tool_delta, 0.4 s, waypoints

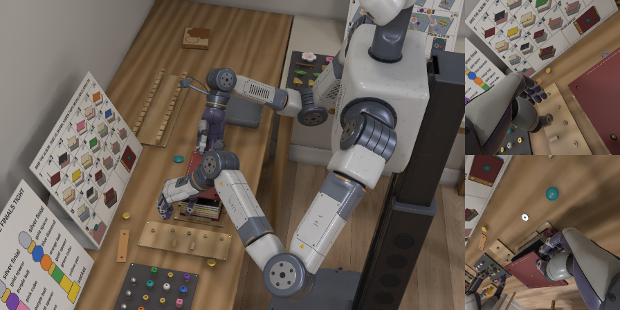R -20 1213 1382, -10 22 -97, -13 96 23, 0, tips 17 43 122, 21 58 125, 4 56 124, -12 54 121, -27 56 109. L -70 1230 1170, 0 100 0, 99 0 -17, 31, tips 15 -24 125, 21 -70 126, 4 -70 126, -12 -70 122, -28 -72 110. Base. Camera 1325, 4 66 75, 100 -6 0

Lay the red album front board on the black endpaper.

R498513503500500500500t500528484i499477489m500493495r500496498l500501500 L500501500500500500499t500500500i500501500m500500500r500500500l500500500 B500499500
